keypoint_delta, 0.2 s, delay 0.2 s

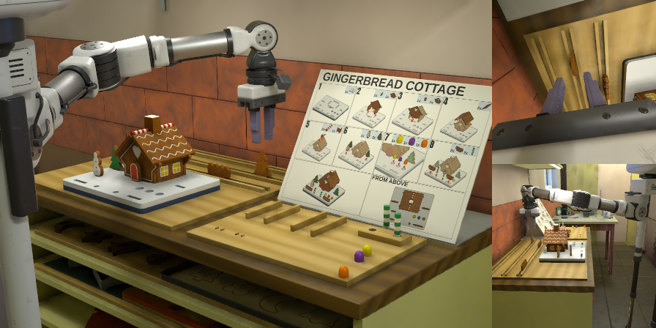R 28 396 1730, 0 100 0, -68 0 -73, 32. Base. Camera 1360, -1 26 97, 100 2 0

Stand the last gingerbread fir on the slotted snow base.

R498511501
